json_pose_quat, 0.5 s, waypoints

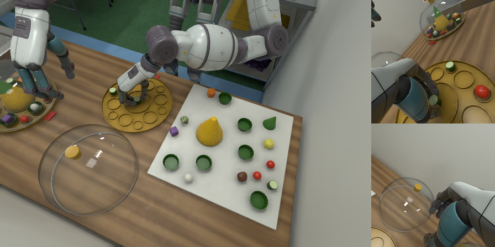R 840 -54 237, 0 0 -100, 100 9 0, 48, tips 21 24 153, 34 92 155, 9 92 154. L 689 42 32, 0 0 -100, -73 68 0, 20, tips 21 -36 153, 34 -77 155, 9 -76 154. Base. Camera 1049 360 624, -47 -15 -87, -35 94 3
{"right": {"position": [0.840, -0.054, 0.237], "rotation": [0.001, 0.675, 0.738, 0.001], "gripper": 0.048, "thumb": [0.021, 0.024, 0.153], "index": [0.034, 0.092, 0.155], "middle": [0.009, 0.092, 0.154]}, "left": {"position": [0.689, 0.042, 0.032], "rotation": [0.001, 0.398, -0.917, -0.001], "gripper": 0.020, "thumb": [0.021, -0.036, 0.153], "index": [0.034, -0.077, 0.155], "middle": [0.009, -0.076, 0.154]}, "base": [0.000, 0.000, 0.000]}

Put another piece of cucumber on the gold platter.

{"right": {"position": [0.839, -0.054, 0.237], "rotation": [0.001, 0.679, 0.734, -0.002], "thumb": [0.022, 0.024, 0.153], "index": [0.034, 0.092, 0.154], "middle": [0.009, 0.092, 0.155]}, "left": {"position": [0.693, 0.039, 0.041], "rotation": [0.001, 0.395, -0.919, -0.002], "gripper": 0.005, "thumb": [0.022, -0.041, 0.152], "index": [0.034, -0.076, 0.154], "middle": [0.009, -0.075, 0.154]}, "base": [0.000, 0.001, 0.000]}
